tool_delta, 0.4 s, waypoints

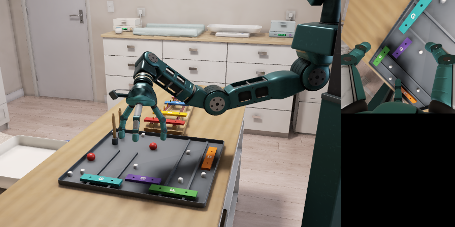R -93 440 967, -5 93 -36, 9 36 93, 134, tips 0 -76 152, 65 37 153, -65 38 153. Base. Camera 1366, 0 35 93, 100 0 0

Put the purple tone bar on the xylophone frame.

R496477612468503519501i500500500m499500500 B500500501
